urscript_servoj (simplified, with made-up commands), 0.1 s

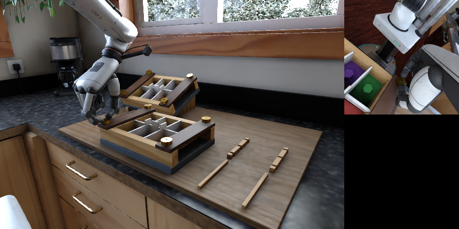R joints -29 28 88 -36 126 150, 450 230 89, 0 -1 -100, -97 -24 0, 8, tips 18 46 154, 26 86 156, 9 64 89, -15 61 79, -31 60 72. Torso joints 520. Base. Camera 147 -382 334, 65 68 -33, 71 -70 -3
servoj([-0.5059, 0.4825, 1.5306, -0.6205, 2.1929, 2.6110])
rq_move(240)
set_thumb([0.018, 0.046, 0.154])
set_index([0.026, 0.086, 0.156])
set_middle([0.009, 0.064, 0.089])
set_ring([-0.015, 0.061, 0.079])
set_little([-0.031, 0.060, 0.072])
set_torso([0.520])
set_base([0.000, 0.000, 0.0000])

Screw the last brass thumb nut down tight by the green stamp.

servoj([-0.4894, 0.4794, 1.5390, -0.5834, 2.1750, 2.6451])
rq_move(255)
set_thumb([0.031, 0.069, 0.142])
set_index([0.029, 0.066, 0.146])
set_ring([-0.015, 0.062, 0.079])
set_little([-0.030, 0.059, 0.073])
